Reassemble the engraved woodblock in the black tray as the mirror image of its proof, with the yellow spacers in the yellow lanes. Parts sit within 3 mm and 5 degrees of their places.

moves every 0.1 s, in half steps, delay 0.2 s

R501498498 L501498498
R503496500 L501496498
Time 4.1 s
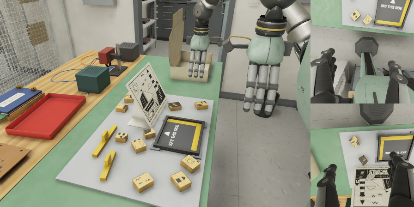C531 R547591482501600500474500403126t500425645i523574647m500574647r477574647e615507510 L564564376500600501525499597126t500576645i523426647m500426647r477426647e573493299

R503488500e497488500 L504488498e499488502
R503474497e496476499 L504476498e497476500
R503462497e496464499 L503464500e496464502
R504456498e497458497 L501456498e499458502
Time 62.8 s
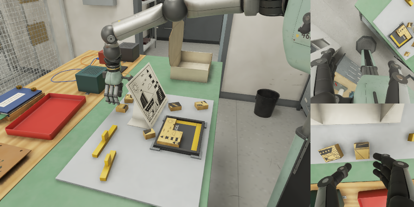C531 R452632486500600501473501404053t500464645i523535646m500535647r477535647e521529483 L577519338500600501461499592126t500576645i523426647m500426647r477426647e631448282

R523520491
R526526490
R525526492
R518522494
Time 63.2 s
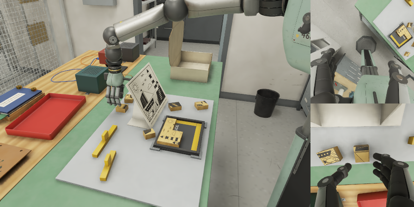C531 R455634485500600500474500403053t500464645i523535646m500535647r477535647e522530485 L577519338500600501461499592126t500576645i523426647m500426647r477426647e631448282

R513520497t500502500i500499500m500498500r500498500
R507514498t500505500i500495500m500495500r500495500
R504508498m500495500
Rt500505500i500495500m500495500r500495500
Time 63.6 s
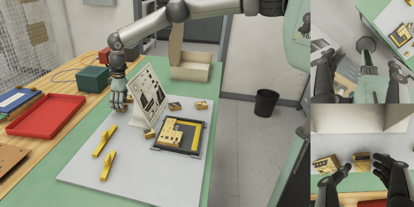C531 R458640485500600500474500403053t500464645i523535646m500535647r477534647e524532488 L577519338500600501461499592126t500576645i523426647m500426647r477426647e631448282

Rt500505500i500495500m500495500r500495500
Rt500502500i500499500m500499500r500499500
Rt500507498i500497499m500496499r500497499
R501494498t500515496i500494499m500492498r500493498
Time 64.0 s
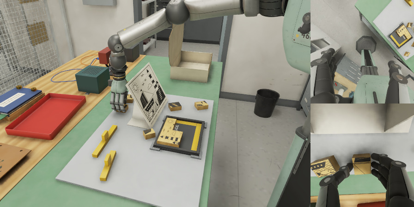C531 R458642484500600500474500403042t500469645i523529646m500529647r477529647e524533487 L577519338500600501461499592126t500576645i523426647m500426647r477426647e631448282

R496484499t500520494i500490498m500489498r500490498
R489470501t500518495i500491498m500490498
R478460505i500490498m500489498r500490498
R471454507500498500500t500516495i500491498m500490497
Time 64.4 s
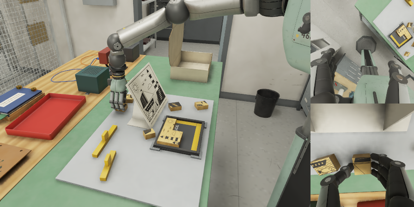C531 R457640485500600500474500404038t500472645i523528646m500528647r477528646e524532487 L577519338500600501461499592126t500576645i523426647m500426647r477426647e631448282

R473462501500494500500t500515496i500492498m500491498r500491498
R476470491500490500500t500514496r500492498
R475462477503482500500t500513496m500492498
R470444465503474500500t500513497i500493499
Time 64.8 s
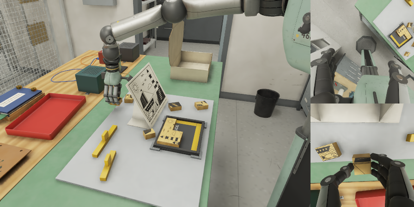C531 R451632485500600499477499403038t500471645i523528646m500528647r477528646e520530480 L577519338500600501461499592126t500576645i523426647m500426647r477426647e631448282

R475436448500470500500r500493499
R488438436500470500500
R504446429502468501500
R515456425500468500500t500513497i500494499
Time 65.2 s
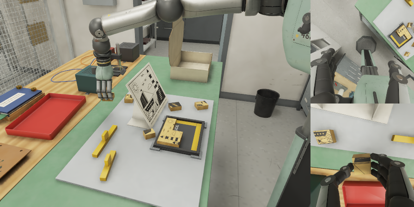C531 R444622478500600500494500400039t500471645i523528646m500527647r477527646e515527468 L577519338500600501461499592126t500576645i523426647m500426647r477426647e631448282

R528464422500470500500t500512497m500493499
R535474417500470500500e507468516
R543484419500470500500e506478515
R550488417500468500500t500511497r500494498e507482511
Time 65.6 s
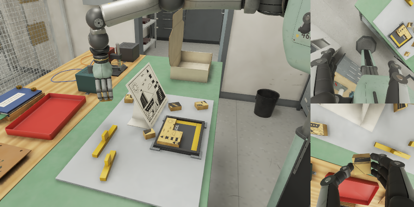C531 R446613462500600500518500402039t500471645i523528646m500527647r477527647e516518473 L577519339500600501461499592126t500576645i523426647m500426647r477426647e631448282

R557496425500470500500e504482511
R563500430498470499500m500494498e502484510
R571506439498470499500i500495499r500494499
R574512447500470500500
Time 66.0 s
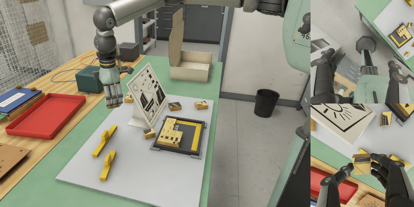C531 R456611444500600501540501408039t500471645i523528647m500528647r477527646e517513478 L577519338500600501461499592126t500576645i523426647m500426647r477426647e631448282

R580516457500470500500
R586514465498468499500
R591516474498470499500t500512497i500494499m500493499r500493499
R592518485500472500500
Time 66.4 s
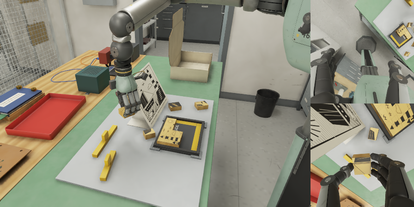C531 R475614432500600500563500422039t500471645i523528647m500528647r477528646e519513482 L577519338500600501461499592126t500576645i523426647m500426647r477426647e631448282

R595520495500470500500
R597520502500470500500e516504531
R595522511498472499500
R595524516498474499500
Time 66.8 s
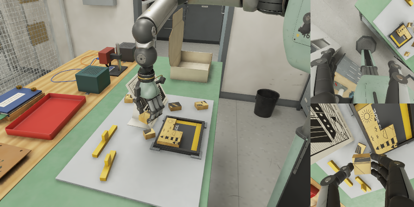C531 R495618429500600500579500438039t500471645i523528647m500528647r477527647e523515488 L577519338500600501461499592126t500576645i523426647m500426647r477426647e631448282

R596528519500474500500
R592530521500472500500t500511497r500494498
R587534520500472500500
R577534517500476500500
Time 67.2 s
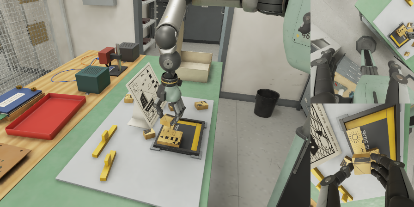C531 R516624433500600500590500456039t500471645i523528647m500528647r477527647e528517496 L577519338500600501461499592126t500576645i523426647m500426647r477426647e631448282

R557526513501482498500
R536518506498488499500
R517508501
hold
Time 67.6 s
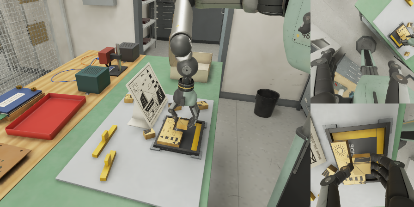C531 R529630437500600500595500470039t500471645i523528647m500528647r477527646e531522500 L577519338500600501461499592126t500576645i523426647m500426647r477426647e631448282

hold
hold
R503498500502500501500
R502500501503500500500
R500502503505500497500
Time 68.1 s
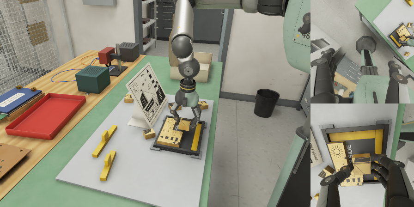C531 R531632437501600499596499472039t500471645i523528647m500528647r477527646e532522501 L577519338500600501461499592126t500576645i523426647m500426647r477426647e631448282

R500510503
R502522501501500498500
R503528500t500506498i500497499m500497499r500497499
R501526496t500501500i500499500m500499500r500499500
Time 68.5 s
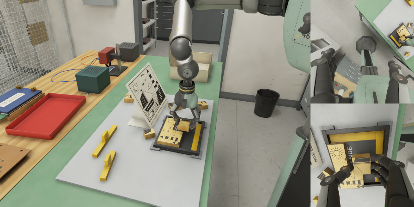C531 R531634437502600502596499472039t500471645i523528647m500528647r477527646e530523499 L577519338500600501461499592126t500576645i523426647m500426647r477426647e631448282

R499518494t500499500i500501500m500501500r500501500
R501510496i500501500m500501500
hold
Rt500500499i500501500m500501500r500501500
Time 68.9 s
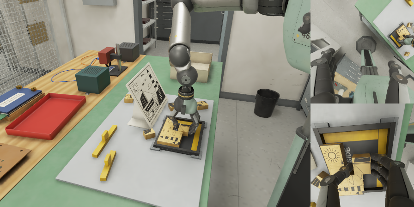C531 R530639437502600502596498472042t500469645i523529647m500529647r477528646e529526497 L577519338500600501461499592126t500576645i523426647m500426647r477426647e631448282

R504498498t500498500i500503500m500503500r500503500
Rt500497500
Rt500498500i500502500m500502500r500501500
Rr500501500
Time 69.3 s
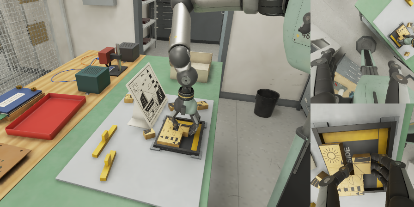C531 R530639437502600502596498472044t500468645i523531647m500530647r477530646e529526497 L577519338500600501461499592126t500576645i523426647m500426647r477426647e631448282

R503496500502500510500
R505492497506502528500
R509490495508502538500
R509490495508500535500e475512458
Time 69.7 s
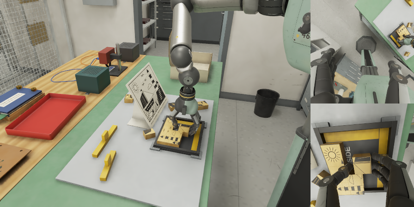C531 R530639437499600502596501472047t500467645i523532647m500532647r477531646e529526497 L577519338500600501461499592126t500576645i523426647m500426647r477426647e631448282

R500492497507500524500
R486496501504500511500
R476498507
R475500508
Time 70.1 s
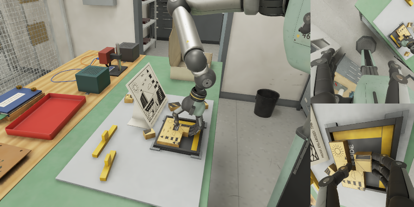C531 R530637436475597508593526473047t500467645i523532647m500532647r477532646e525528490 L577519338500600501461499592126t500576645i523426647m500426647r477426647e631448282

R479500506
R487500503
R496498499
R498498499
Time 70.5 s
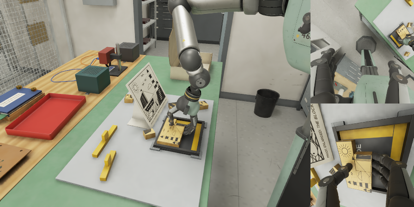C531 R525638437475596508593526473047t500467645i523532647m500532647r477532646e526527492 L577519338500600501461499592126t500576645i523426647m500426647r477426647e631448282

Ri500499500
Rm500499499r500499500
hold
R504496498m500498499r500498500
R513492497502500501500
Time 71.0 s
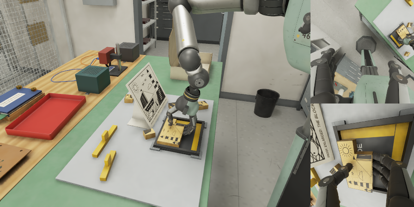C531 R524638437475597508593526473049t500467645i523533647m500533647r477533646e526527492 L577519338500600501461499592126t500576645i523426647m500426647r477426647e631448282

R515482497i500498500
R511470499i500499500
R504466498498506499500t500497500i500503500m500503501r500503500
R498472499496516499500
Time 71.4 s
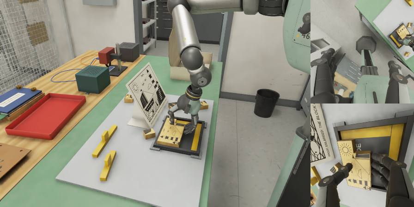C531 R526635437475596509593527473047t500467645i523532647m500531646r477531647e525527491 L577519338500600501461499592126t500576645i523426647m500426647r477426647e631448282

R488482498493532499500r500503500
R474488500487550500500
R467492499481568498500e510488516
R462496499480582496500e508492512
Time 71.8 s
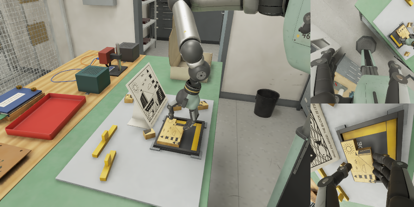C531 R524630437477597509586525455052t500464645i523534647m500534647r477534647e526524492 L577519338500600501461499592126t500576645i523426647m500426647r477426647e631448282

R459498500480588496500e506494508
R458498497480590496500
R458498497483590496500
R459498500484592494500
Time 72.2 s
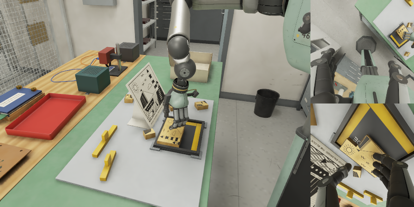C531 R515630436484599506543513411052t500464645i523534647m500534647r477534647e528522496 L577519338500600501461499592126t500576645i523426647m500426647r477426647e631448282

R459498500485590496500
R457496498488592495500e494500492
R458496497489590494500e490500487
R458498497491592492500e490502487
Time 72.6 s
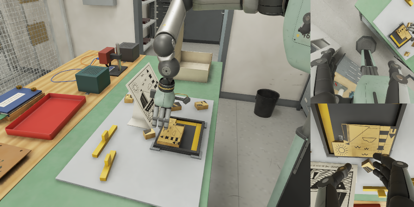C531 R507630436491599504483502401052t500464645i523534647m500534647r477534647e528523496 L577519338500600501461499592126t500576645i523426647m500426647r477426647e631448282

R463500498492586494500e492504488
R464502499494578495500e490508484
R474506500497560495500
R486510499498538496500
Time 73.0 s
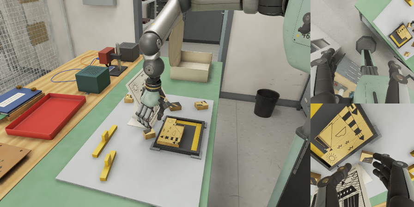C531 R496630435498600501420499440052t500464645i523534647m500534647r477534647e526523494 L577519338500600501461499592126t500576645i523426647m500426647r477426647e631448282

R493508499498520499500
hold
hold
hold
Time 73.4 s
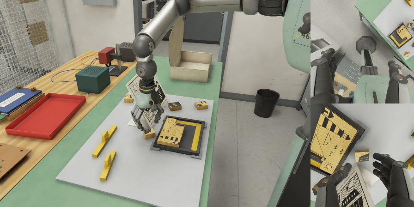C531 R493632435501600500407501462052t500464645i523534647m500534647r477534647e525525492 L577519338500600501461499592126t500576645i523426647m500426647r477426647e631448282

R504510498t500501500i500499500m500499500r500499500
R503520497500498503500t500505500i500497500m500497500r500497500
R501526498t500501500i500499500m500499500r500499500
R501526498502500501500
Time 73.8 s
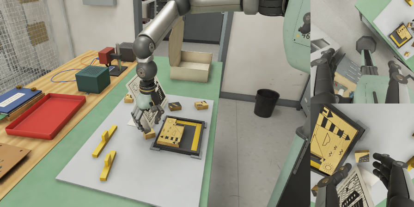C531 R493633435501600499408501462052t500464645i523534647m500534647r477534647e525526491 L577519338500600501461499592126t500576645i523426647m500426647r477426647e631448282

R503526500
R503522500t500502500i500498500m500497500r500498500
R503514500t500505500i500495500m500494500r500495500
R503508500i500495500
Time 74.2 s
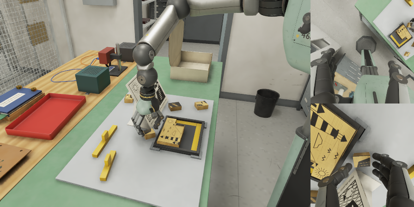C531 R493640435500600500408500461049t500466645i523533647m500533647r477533647e524529490 L577519338500600501461499592126t500576645i523426647m500426647r477426647e631448282

Rt500505500i500495500r500495500
R501500498t500504499m500497499r500498499
Rt500512497i500494499m500493498r500495499
Rt500518495i500491498m500489497r500492498
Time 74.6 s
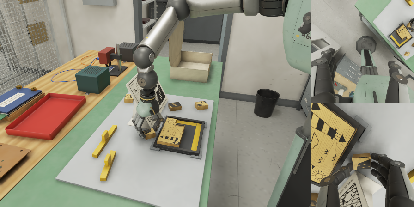C531 R493642435500600500408500462041t500469645i523529647m500528647r477528647e524530489 L577519338500600501461499592126t500576645i523426647m500426647r477426647e631448282

R503498500t500515496i500492498m500491498r500494499
Ri500491498m500489498
Rt500510497i500493498m500491498
Rt500508499i500494499m500492499r500501501
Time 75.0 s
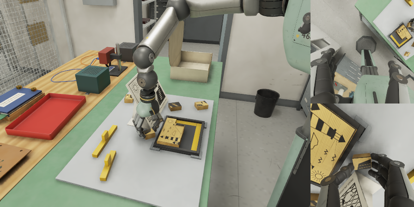C531 R493642435500600500408500461039t500472644i523528647m500528647r477521645e524530489 L577519338500600501461499592126t500576645i523426647m500426647r477426647e631448282

Rt500506499i500495499m500493499r500502501
Rt500505499m500494499r500503501
Rt500505499i500496499
Rt500504499m500495499r500503500
R501494498t500503499i500497499
R503482500m500494499
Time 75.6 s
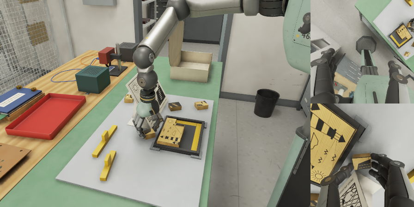C531 R493642435500600500408500461039t500471645i523528647m500528647r477523646e524530489 L577519338500600501461499592126t500576645i523426647m500426647r477426647e631448282

R503468500t500505499i500496499
R503458500t500508499m500493499r500499500
R504456501500494500500t500509498i500495499r500498500
R510458500500484500500e504476511
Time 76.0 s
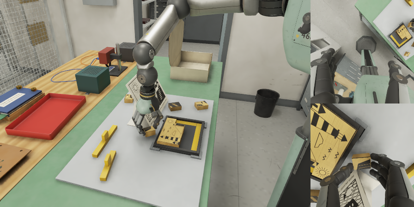C531 R493637435500600500408500461040t500470645i523528647m500528647r477525646e525529490 L577519338500600501461499592126t500576645i523426647m500426647r477426647e631448282

R522464505500468500500t500508498e505478512
R532474508502448501500t500506498i500496499e510480519
R544486510502430501500m500494498r500501500
R551492511500418500500t500505499
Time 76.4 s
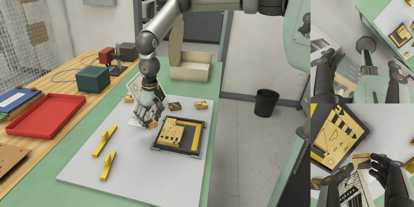C531 R496629436500600500416500445039t500471645i523528647m500528647r477524646e526524493 L577519338500600501461499592126t500576645i523426647m500426647r477426647e631448282

R554496513501410498500
R554500513501410498500t500507499
R554500513500408500500t500508498m500493499r500499500
R554498513500408500500e516492518
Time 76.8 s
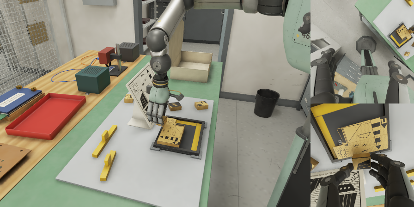C531 R506628439500600500465500406040t500470645i523528646m500528647r477524646e530522499 L577519338500600501461499592126t500576645i523426647m500426647r477426647e631448282

R555498512500408500500
R555498512500408500500
R555500515502410501500
R554498513502410501500t500507499
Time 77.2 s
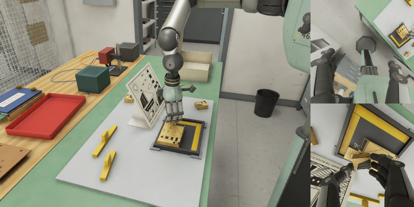C531 R518628442500600499534499406039t500471645i523528646m500528647r477524646e534521504 L577519338500600501461499592126t500576645i523426647m500426647r477426647e631448282

R551502511500414500500t500506499m500493499r500501500
R546508510500424500500
R535514508500440500500m500494499e506500505
R523518503500460500500
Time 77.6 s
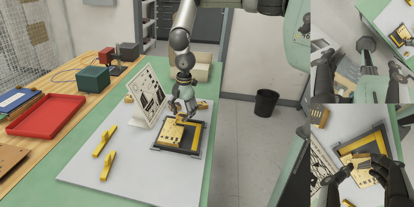C531 R529628445500600499584499446039t500471645i523528646m500528647r477524646e539522509 L577519338500600501461499592126t500576645i523426647m500426647r477426647e631448282

R513514500500480500500
R507506501
R503500500500498500500
hold
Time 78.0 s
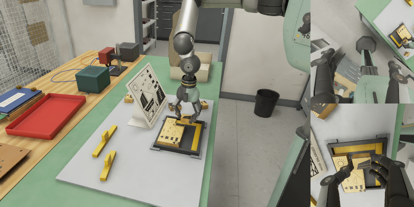C531 R533632446501600499595499470039t500471645i523528646m500528647r477524646e540522509 L577519338500600501461499592126t500576645i523426647m500426647r477426647e631448282

hold
R503514500499500502500
R503528500497500500500t500505499i500497500m500495499
R501530496t500502500i500499500m500498500
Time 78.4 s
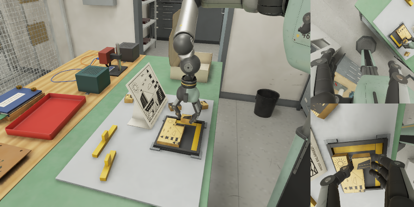C531 R533632446501600499596499470039t500471645i523528646m500528647r477524646e540522509 L577519338500600501461499592126t500576645i523426647m500426647r477426647e631448282

R501522493t500499500i500501500m500501500
R502514494r500501500
R501506496i500499500
Ri500500499
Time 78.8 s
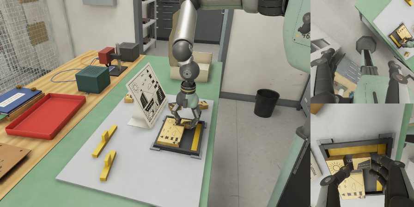C531 R533639445501600498596499470042t500470645i523529647m500529647r477524646e539525508 L577519338500600501461499592126t500576645i523426647m500426647r477426647e631448282

Rt500498500i500502500m500502500r500503500
Rt500497500i500504500m500503500r500504500
Rt500497500i500503500r500503500
Rt500498500i500501500r500504500
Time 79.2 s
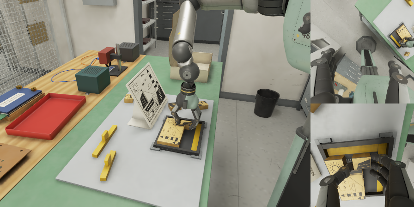C531 R533639445501600498596499470043t500469645i523529646m500530647r477526646e538525507 L577519338500600501461499592126t500576645i523426647m500426647r477426647e631448282

R503498500500500503500t500499500
R505494497507498516500
R509490495514498530500m500500499
R509490495513498534500
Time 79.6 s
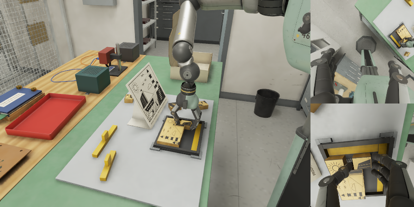C531 R533639445498600499596501470048t500467645i523532646m500532647r477530646e538525508 L577519338500600501461499592126t500576645i523426647m500426647r477426647e631448282

R507490495510500532500r500501501
R494494501506500518500
R481498505
R475500508
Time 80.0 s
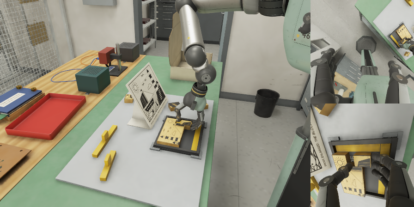C531 R533637444476597507593525473047t500466645i523532646m500532646r477532646e534528502 L577519338500600501461499592126t500576645i523426647m500426647r477426647e631448282

R476500507
R483500502
R490498500
hold
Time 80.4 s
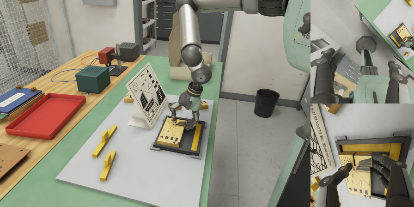C531 R528638446475597508593526473048t500466645i523532646m500532646r477532647e534528503 L577519338500600501461499592126t500576645i523426647m500426647r477426647e631448282

hold
Rr500499499
hold
R503498500
R508496496m500498501r500498500
R514490496r500498500e492494494
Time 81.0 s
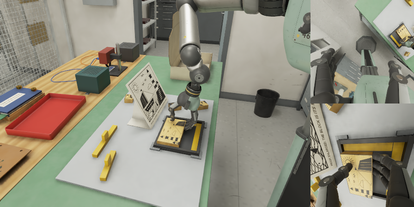C531 R527638445475597508593526473048t500466645i523533647m500533646r477533647e535527503 L577519338500600501461499592126t500576645i523426647m500426647r477426647e631448282

R514476496m500499500r500499500
R508464499500498500500t500498500i500502500m500502500r500502500
R505468507501490498500t500497500i500503500m500504499r500504500
R503478515505478497500m500503500
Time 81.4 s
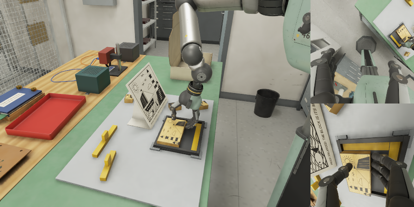C531 R528636445475597508593526473047t500466645i523532647m500531647r477531646e534526503 L577519338500600501461499592126t500576645i523426647m500426647r477426647e631448282

R500486531509460492500m500502500r500502500
R496490546512440489500
R494494555513426487500
R497498557513422487500
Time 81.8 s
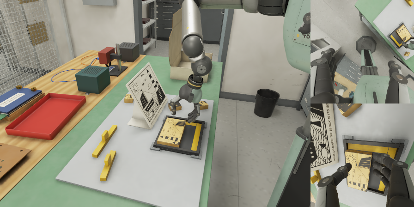C531 R529630448477597507597524490052t500464645i523534646m500534647r477534646e539523509 L577519338500600501461499592126t500576645i523426647m500426647r477426647e631448282

R496498559513418487500
R494498560511414486500
R493498562509410486500
R493498562509410486500
